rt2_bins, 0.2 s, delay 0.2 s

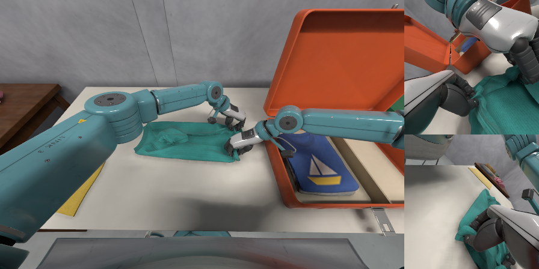R 420 -130 17, 0 3 -100, 6 100 3, 3, tips 16 40 123, 20 58 125, 4 59 125. L 544 -136 19, 1 -3 -100, -7 100 -3, 0, tips 17 -44 122, 21 -60 125, 4 -57 124. Base. Head 0 54. Camera 174 0 492, 58 0 -81, 0 -100 0

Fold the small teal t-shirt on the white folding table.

0 128 129 132 128 128 128 255 128 128 128 128 128 128 128 128 128 128 129 132 127 128 127 255 128 128 128 128 128 128 128 128 128 128 128 128 128 128
